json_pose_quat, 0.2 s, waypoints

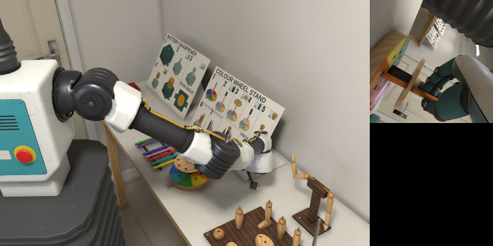R 313 -416 910, 81 57 -16, -58 81 -3, 7, tips 15 36 124, 24 57 125, 6 58 125, -10 40 64, -21 39 58. Base. Camera -733 -423 1746, 83 5 -55, 2 -100 -5
{"arm": {"position": [0.313, -0.416, 0.910], "rotation": [0.619, -0.240, 0.724, 0.188], "gripper": 0.007, "thumb": [0.015, 0.036, 0.124], "index": [0.024, 0.057, 0.125], "middle": [0.006, 0.058, 0.125], "ring": [-0.010, 0.040, 0.064], "little": [-0.021, 0.039, 0.058]}, "base": [0.000, 0.000, 0.000]}

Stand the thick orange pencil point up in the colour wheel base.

{"arm": {"position": [0.313, -0.418, 0.908], "rotation": [0.615, -0.240, 0.727, 0.188], "gripper": 0.004, "thumb": [0.015, 0.037, 0.124], "index": [0.023, 0.056, 0.125], "middle": [0.006, 0.057, 0.126], "ring": [-0.010, 0.040, 0.065]}}
